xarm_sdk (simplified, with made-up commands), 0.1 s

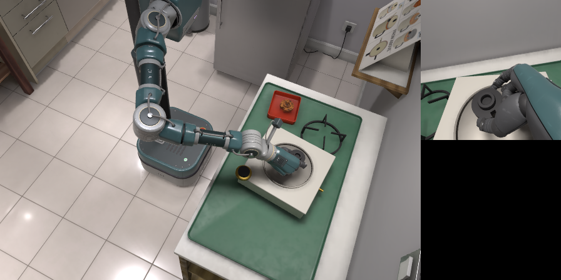R 663 -265 142, 26 66 -71, 93 -37 -1, 33, tips 14 14 124, 14 79 125, 6 45 63, -10 42 56, -22 42 51. Base. Camera 610 -937 1216, -20 48 -85, 90 43 3
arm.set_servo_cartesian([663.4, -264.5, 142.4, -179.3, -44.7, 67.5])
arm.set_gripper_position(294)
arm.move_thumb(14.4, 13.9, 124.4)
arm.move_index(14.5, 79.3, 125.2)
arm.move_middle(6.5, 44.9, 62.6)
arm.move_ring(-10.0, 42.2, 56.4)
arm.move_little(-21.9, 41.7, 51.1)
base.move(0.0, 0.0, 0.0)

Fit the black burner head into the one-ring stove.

arm.set_servo_cartesian([654.1, -272.3, 143.4, -179.2, -44.8, 76.5])
arm.set_gripper_position(161)
arm.move_thumb(17.1, 43.5, 117.4)
arm.move_index(18.2, 49.5, 118.3)
arm.move_middle(6.5, 45.0, 62.5)
arm.move_ring(-10.5, 41.6, 56.9)
arm.move_little(-21.5, 41.8, 51.2)
base.move(-0.1, 0.2, 0.0)
